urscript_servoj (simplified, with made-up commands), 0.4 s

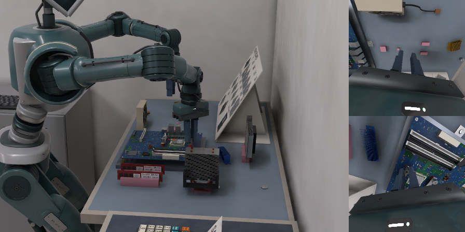R joints 105 33 -117 101 -81 69 -47, 458 -139 66, 0 0 -100, -94 -35 0, 12. L joints 97 45 -97 105 94 -87 -150, 453 189 125, 1 0 -100, 49 87 1, 21. Torso joints 344. Base. Camera 101 -1721 708, 18 93 -33, 98 -19 0
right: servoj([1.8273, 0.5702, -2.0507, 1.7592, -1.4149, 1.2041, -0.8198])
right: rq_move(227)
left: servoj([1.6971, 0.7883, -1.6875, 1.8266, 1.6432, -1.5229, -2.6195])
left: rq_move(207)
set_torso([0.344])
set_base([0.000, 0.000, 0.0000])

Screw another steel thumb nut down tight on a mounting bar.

right: servoj([1.8648, 0.5505, -2.1089, 1.7563, -1.3800, 1.1623, 0.0720])
right: rq_move(237)
set_base([0.000, 0.000, -0.0002])
